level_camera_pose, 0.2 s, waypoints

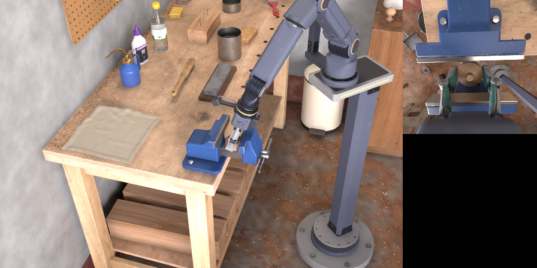R 41 1035 1216, -30 95 10, 32 0 95, 51. Camera 1119, -4 64 77, 100 6 0
R510759554470595510532500595051

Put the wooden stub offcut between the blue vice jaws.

R510759554470595510532500595064
